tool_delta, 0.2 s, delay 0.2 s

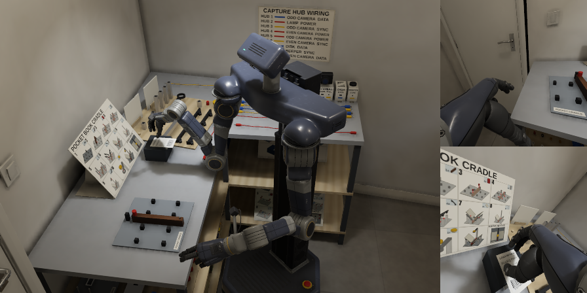R -361 1092 1605, -27 96 4, -55 -19 82, 33, tips 15 23 124, 24 71 125, 6 71 125, -10 40 66, -22 40 59. L -135 1143 928, -45 80 38, 86 28 43, 96, tips 15 12 123, 23 -106 124, 6 -106 125, -10 -40 66, -21 -39 60. Base. Camera 1260, -3 60 80, 100 5 0

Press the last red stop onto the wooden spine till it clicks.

R425566496497498508501t500500500i500500500m500500500r500500500l500500499 L500500500t500500500i499500500m500500500r500500500l500500501 B500500500
